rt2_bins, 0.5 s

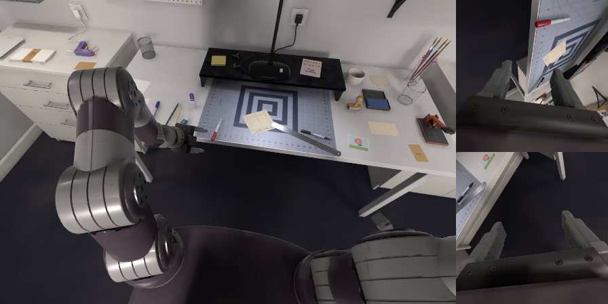R 235 -415 156, 64 -23 -73, -61 -74 -30, 94. L 476 195 133, 53 -46 -71, 78 -7 63, 65. Camera 11 12 786, 55 9 -83, 17 -99 0

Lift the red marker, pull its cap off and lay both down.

0 128 128 128 128 128 128 0 144 126 118 179 112 79 89
